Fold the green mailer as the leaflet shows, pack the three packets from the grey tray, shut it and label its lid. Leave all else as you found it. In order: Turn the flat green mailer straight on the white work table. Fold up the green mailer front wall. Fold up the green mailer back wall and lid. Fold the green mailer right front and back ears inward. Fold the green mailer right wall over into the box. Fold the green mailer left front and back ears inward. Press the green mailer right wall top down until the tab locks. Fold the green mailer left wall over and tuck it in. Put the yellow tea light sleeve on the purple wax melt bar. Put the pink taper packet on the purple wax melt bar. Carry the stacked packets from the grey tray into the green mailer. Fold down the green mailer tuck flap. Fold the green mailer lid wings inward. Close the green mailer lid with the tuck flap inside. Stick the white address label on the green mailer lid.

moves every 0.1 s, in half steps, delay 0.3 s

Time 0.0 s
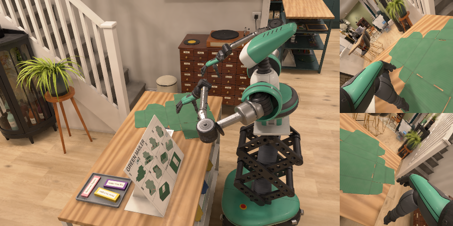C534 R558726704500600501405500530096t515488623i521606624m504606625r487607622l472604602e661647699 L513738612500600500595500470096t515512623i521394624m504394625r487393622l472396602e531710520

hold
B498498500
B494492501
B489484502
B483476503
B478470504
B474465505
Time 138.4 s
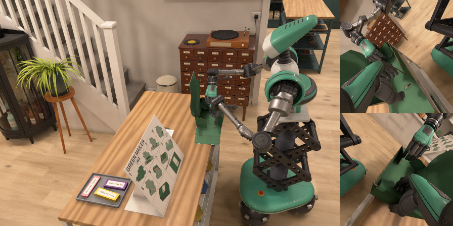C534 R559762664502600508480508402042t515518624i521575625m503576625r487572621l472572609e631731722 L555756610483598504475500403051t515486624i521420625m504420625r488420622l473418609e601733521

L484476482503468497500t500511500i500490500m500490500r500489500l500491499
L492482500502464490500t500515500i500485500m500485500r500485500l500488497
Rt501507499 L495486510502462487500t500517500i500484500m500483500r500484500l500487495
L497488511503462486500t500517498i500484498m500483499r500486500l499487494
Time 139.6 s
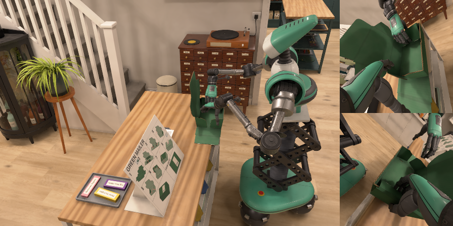C534 R559762664502600508480508402042t515518624i521575626m503576625r487572621l472572609e631731722 L548746601482598497539505408096t516525616i521382616m504382618r487382615l472384593e607729514

Rt500507499 L506504516504462496500
Rt500506499m500498499 L508506514506462497500
L508506514506462497500
Ri500499500 L509504516504460499500
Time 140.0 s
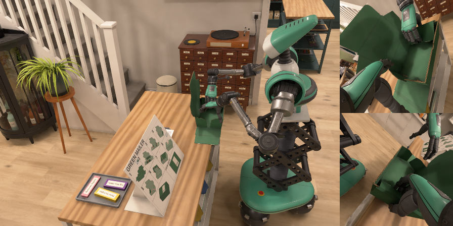C534 R559762664502600508479508403042t515518624i521575626m504576625r487572621l472572609e631731722 L549746604486599496563506423096t515526615i521381615m504380617r487379613l472383592e606733518

Rt500508499i500498499 L508504517504460499500
Rt501509499m500497500 L506504516504460499500
Rt501510499i500497500 L508506514504462496500
Rt501511499i499496500r500499500 L508506514506462497500
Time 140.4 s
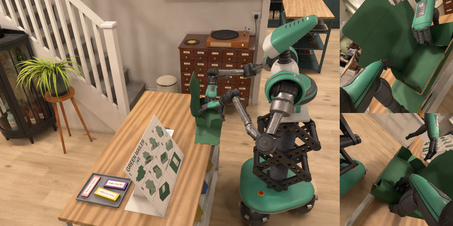C534 R559762664502600508479509403042t515518624i521575626m504576625r487572621l472572609e631731722 L551747607489599497582507443096t515526615i521381615m504380617r487379613l472383592e605738523

L508504514506462497500
Rt501510498i500497499 L508504514504460499500
Rt501508499i500498500 L508504517503460497500
Rt500506499i500499500m500498499 L507504513503468497500
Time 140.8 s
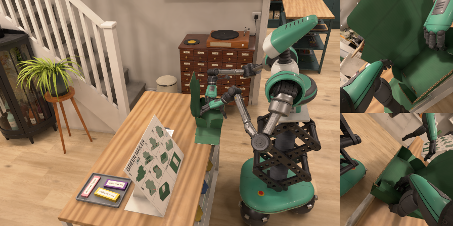C534 R559762665502600508479509403041t515519624i521574625m504576625r487572621l472572609e631731722 L552748610492600498594507468096t515526615i521381615m504380617r487379613l472383592e603744532

L504502507501484499500
hold
Rt501507499i500498500m500497500 L500500500500500500500
Rt501508499
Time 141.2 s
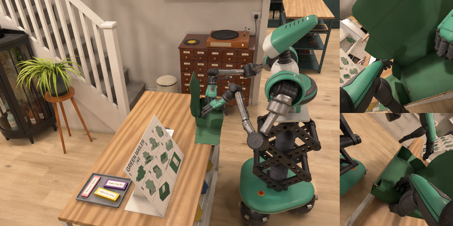C534 R559762665502600508480509402041t515519624i521575625m504576625r487572621l472572609e631731722 L554749613494600500600506494096t515526615i521381615m504380617r487379613l472383592e601748542

Rt501509499i500497500 L500502500t500498501i500501501m500502501r500502501l500502502
L499506499500500506500t500497501i500501500m500501500
Rt501508499i500498500 L500512497501502513500t500499501i500501501m500501501l500501501
Rt500506499 L502516496501502516500t500498501m500501500
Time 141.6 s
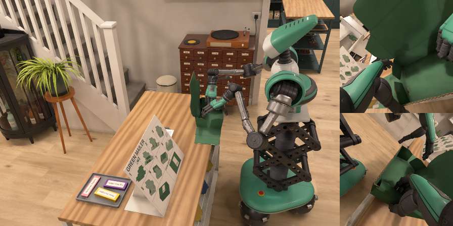C534 R559762664502600508480509402041t515518624i521575625m504575625r487572621l472572609e631731722 L554749613493600500600507496096t515526615i521381615m504380617r487379613l472383592e601748542

Ri500499500m500498500 L502516496501502516500t500494503i500503502m500502501
Rt500505500 L494510497500502511500t500501500i500501501m500500501
L490506501t500502499m500499500
L486502502500500500500
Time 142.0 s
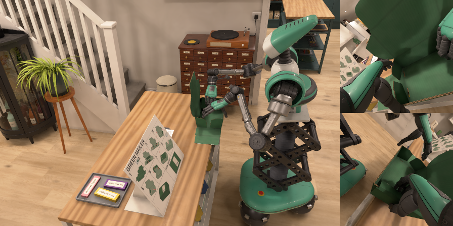C534 R559762664502600508480509402041t515518624i521574626m504575625r487572621l472572609e631731722 L554751613486599500599514496096t515523616i521382616m504382618r488381614l472384594e604748539

R500504500t501504500i500499500m500499500 L487504504
R500500500490502501500t500502500i500499500 L491506503500500494500
R499496499479502503500t500499500i500501500m500501500r500501500 L496508501500500492500
R500494497470502506500m500502500r500502500l500502500 L497506500500500492500
